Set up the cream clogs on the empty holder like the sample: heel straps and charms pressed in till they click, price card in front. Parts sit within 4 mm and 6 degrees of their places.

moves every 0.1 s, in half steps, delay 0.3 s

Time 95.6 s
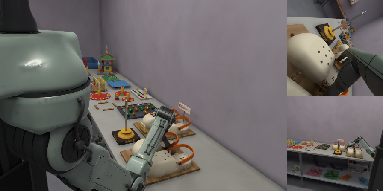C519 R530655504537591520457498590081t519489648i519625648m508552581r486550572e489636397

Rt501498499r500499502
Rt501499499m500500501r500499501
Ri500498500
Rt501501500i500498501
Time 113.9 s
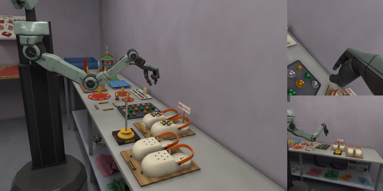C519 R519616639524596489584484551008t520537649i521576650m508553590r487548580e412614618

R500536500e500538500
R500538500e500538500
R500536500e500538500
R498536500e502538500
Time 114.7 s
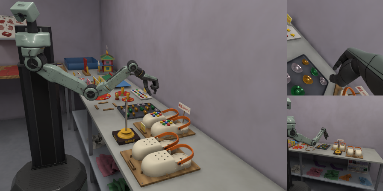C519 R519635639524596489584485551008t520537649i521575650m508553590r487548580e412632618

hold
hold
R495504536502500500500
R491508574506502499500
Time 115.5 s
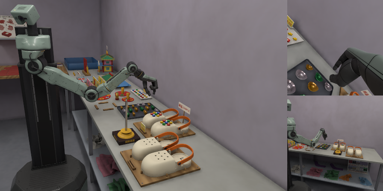C519 R518636652524597493585483550008t519537649i521576650m508553590r487548580e411634625

R487508601508502500500
R485508601508502500500
R487508601508500500500
R487510601506500499500
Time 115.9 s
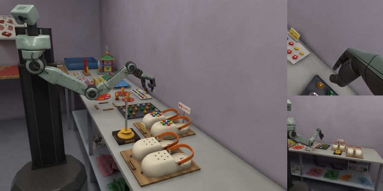C519 R515639675524597498586480547008t519537649i521576650m508553590r487548580e408634636

R487510601506502499500
R485508601509502498500
R485508601509502498500
R485510599508502500500
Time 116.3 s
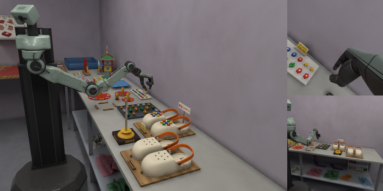C519 R512641698524597502586478545008t519537649i521576650m508553590r487548580e405631647

R487508599509502498500
R487510599509502498500
R487514589
R489520573504500499500
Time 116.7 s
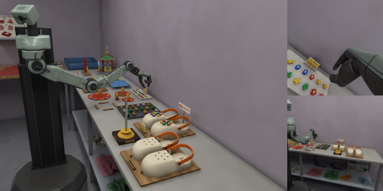C519 R509643721524597508587475542008t519537649i521576650m508553590r487548580e402626657

R495528544504500499500
R499532516
R499522504502500498500
R500506500
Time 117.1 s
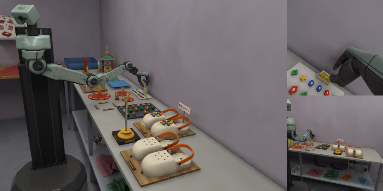C519 R506648738525596511587473541008t520537649i521576650m508553590r487548580e400620665

hold
hold
hold
hold
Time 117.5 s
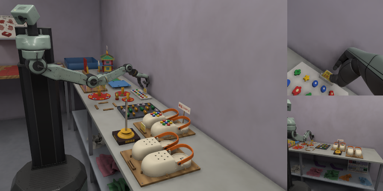C519 R506650738525596512587472541008t520537649i521576650m508553590r487548580e400621665

hold
R498510500
R498520500
R500524500
R500522500
R498522498
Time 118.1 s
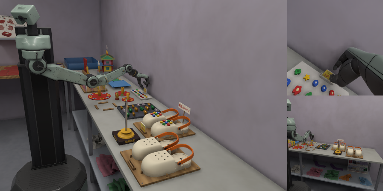C519 R506653738525596512587472541008t520537649i521576650m508553590r487548580e399622665

R498520498
hold
R500502500
Rt500502500i500498500
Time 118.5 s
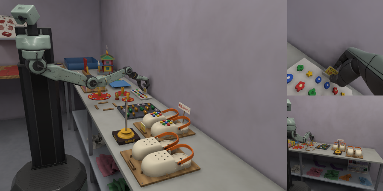C519 R506657738525596512587472541008t520537649i521576650m508553590r487548580e399624664

Rt500505500i501495500
hold
Rt500504500i501495500
Rt500504500i500495500
Rt500504500i500495500
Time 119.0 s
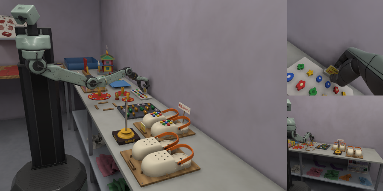C519 R506658738525596512587472541004t520540649i521572650m508553590r487548580e399624664

Rt500504500i501495500
Rt500504500i501495500
Rt500504500i500500499
R498494500t500501500i500498499
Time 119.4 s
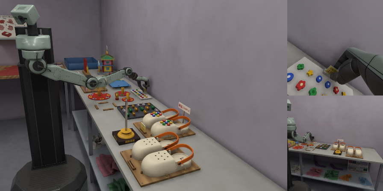C519 R506658738525596512587472541000t520545649i522567651m508553590r487548580e399624664

R498484500t500503499i501494498m500500498r500500499
R500472500m500499496r500500497
R500466500r500500496
R500468500m500500496
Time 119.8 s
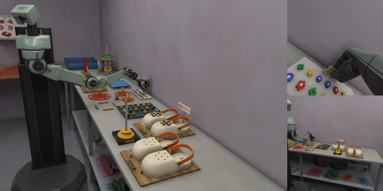C519 R506657738525596512587472541000t520547649i522567651m508553590r487548580e399624664

R500474500i500496499m500500497r500501497
Rm500500497
hold
R500500500
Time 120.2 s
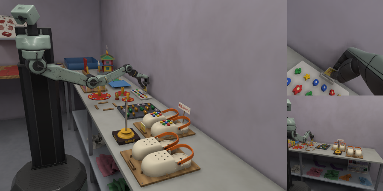C519 R506650738525596512587472541000t520546649i522564650m508552585r487549576e400622665

hold
R498494498t501506498i501495499r500500499
R497470483t501508497i501493498m501501497r500501497
R495446464500502502500t501508497m501500496
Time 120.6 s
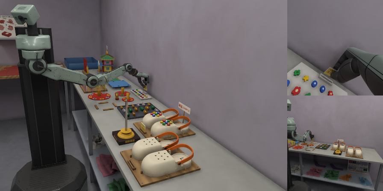C519 R506649738525596512587472541000t519546649i522564650m508552583r487549574e400621665

R493442437t501509497i501492497r500501497
R491448416500502502500m500500497r500501497
R491458406
R490466400499502504500
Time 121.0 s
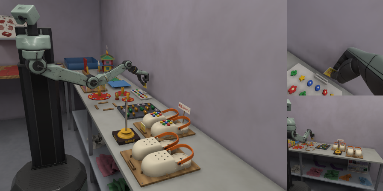C519 R505640730525596511588473540000t519546648i522564651m509552579r487551571e400624662

R489470399497502504500m500501498r500500499
R489470399497502504500
R489470399
R489470398497502504500
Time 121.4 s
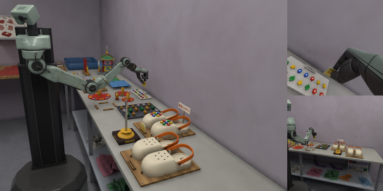C519 R503631709524596511588473539000t519546648i522564650m508553577r487551568e402632652

R491470398497502504500
R490470400499502506500
R489472399
R489472398497502504500
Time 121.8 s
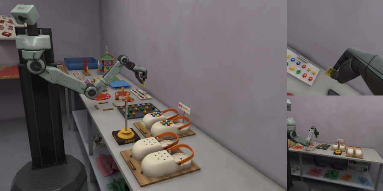C519 R500625686523597510589475538000t519546648i522564650m508554576r487551568e404636642

R489472398
R489470399497502504500
R489470399
R491470398499502504500
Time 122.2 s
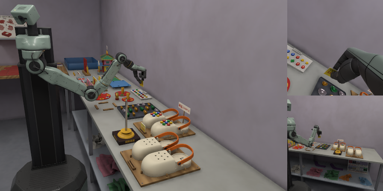C519 R498618664521597509590477537000t519546648i522564650m508554576r487551568e408636630

R491470398499504504500
R489472399
R488484401497502504500
R490500410
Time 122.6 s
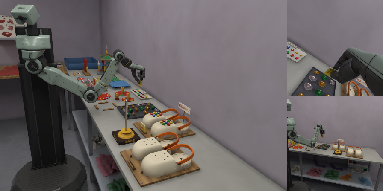C519 R495612642520598508591479535000t519546648i522564650m508554576r487551568e411634617

R493522437
R495538464
R499528485
hold
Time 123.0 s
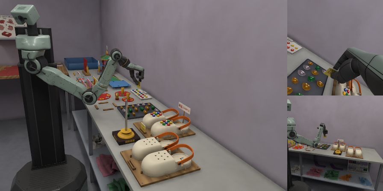C519 R493612623519598507592480535000t519546648i522564650m508554576r487551568e411635606

hold
hold
B503500497
B513500490
B527500480
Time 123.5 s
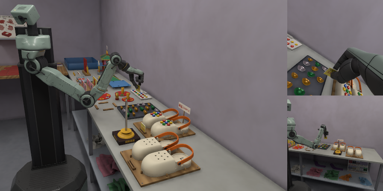C519 R493615621518598506592481535000t519546648i522564650m508554576r487551568e410637604

R502502490 B539499471
B546498464
B549498462
B549498465
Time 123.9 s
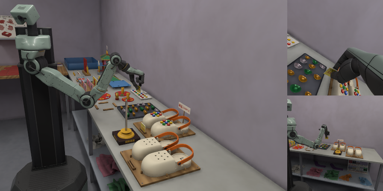C519 R495615607519598505593481531000t519546648i522564650m508554576r487551568e412637589

B544499468
B534499474
B522499482
R498498508 B509500494
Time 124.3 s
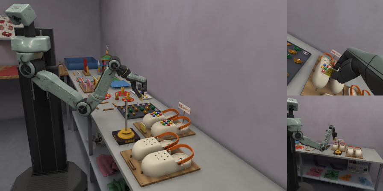C519 R499616564519598503596481520000t519546648i522564650m508554576r487551568e414637559

B501500509
B499500524
R501500504 B500500537
B500500545
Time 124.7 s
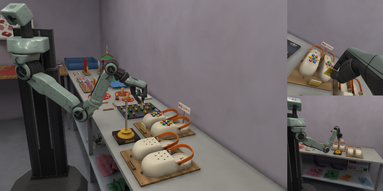C519 R499616549519598503597481516000t519546648i522564650m508554576r487551568e414637551

B500500547
B500500543
R498498502t502509497i501493498 B500500533
R498498498 B500500518
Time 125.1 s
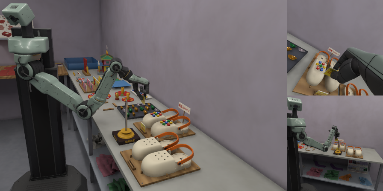C519 R503616571519598505594481527000t519546648i522564650m508554576r487551568e419637563

R499498494
hold
hold
R500500502
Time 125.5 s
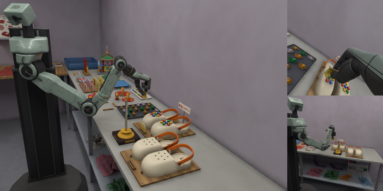C519 R504615586518598506592481535000t520547648i522564651m508554576r487551568e421637569

hold
hold
hold
R508508463
R516516426500502502500
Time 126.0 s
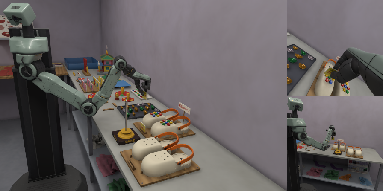C519 R504615585518598506592481535000t520547648i522564651m508554576r487551568e421637569

R517520401
R516522397500502502500
R512522396
R508522395498502502500
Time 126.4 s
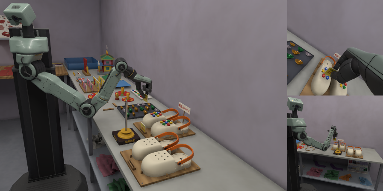C519 R506618572517598506592482534000t520547648i522564651m508554576r487551568e420637560

R504522395
R500522396500502502500
R498520395500504502500
R494520394498504502500
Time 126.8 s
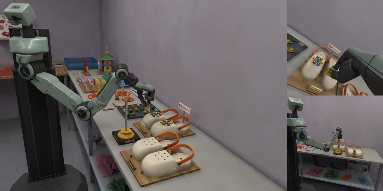C519 R508624548516599505593484533000t520547648i522564651m508554576r487551568e418636547

R489522396
R487522397498502502500
R483520396
R481520398500502502500
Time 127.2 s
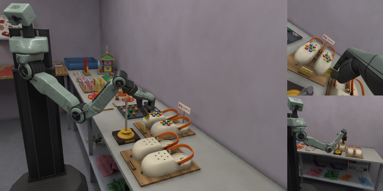C519 R507629524514599504594485532000t520547648i522564651m508554576r487551568e414634535

R476520399
R474520399498504502500
R470522400
R466522401498502502500
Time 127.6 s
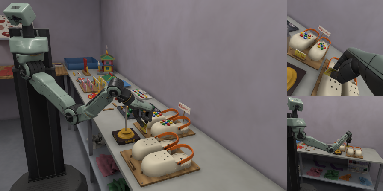C519 R503633501513599504594487531000t520547648i522564651m508554576r487551568e410630523

R465526405
R464536411500502502500
R470552430
R481564455498502500500
